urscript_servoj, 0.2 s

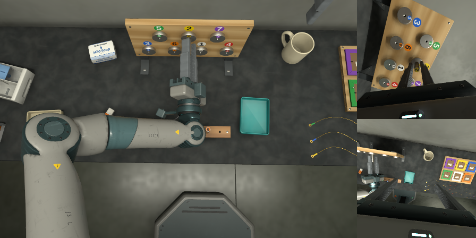R joints 90 25 -64 76 83 -116 50, 700 -183 457, 0 0 -100, 0 -100 0, 128. L joints 70 25 -117 99 -29 -87 -119, 753 119 217, 100 1 -1, 0 51 86, 25. Torso joints 894. Camera 395 143 928, 20 1 -98, 2 -100 0
servoj([1.5789, 0.4364, -1.1150, 1.3277, 1.4570, -2.0167, 0.8657]) # right
rq_move(0) # right
servoj([1.2151, 0.4442, -2.0478, 1.7247, -0.5140, -1.5098, -2.0747]) # left
rq_move(205) # left
set_torso([0.894])

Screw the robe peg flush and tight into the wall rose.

servoj([1.5798, 0.4353, -1.1149, 1.3270, 1.4570, -2.0173, 0.8656]) # right
servoj([1.1178, 0.4844, -1.9004, 1.7281, -0.5884, -1.4489, -1.6864]) # left
